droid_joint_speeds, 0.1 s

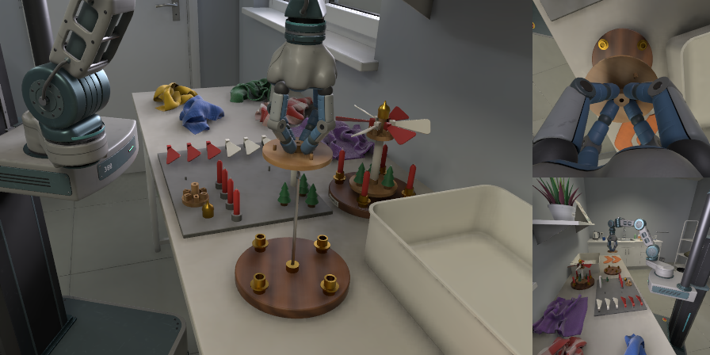R joints 45 -39 25 72 -4 83 31, 607 -154 276, 0 1 -100, 84 -54 -1, 16, tips 0 -17 158, 17 0 157, 0 18 158, -18 0 157. Torso joints 582. Base. Camera 683 -854 563, -16 88 -45, 98 19 3

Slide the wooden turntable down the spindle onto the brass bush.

[-0.01, 0.05, 0.07, -0.06, 0.01, -0.01, -0.04, 0.99, 0.000, 0.000, 0.000, 0.000, 0.000, 0.000, 0.000, 0.000, 0.000, 0.000, 0.000, 0.000, 0.000, 0.000, 0.000, 0.00]
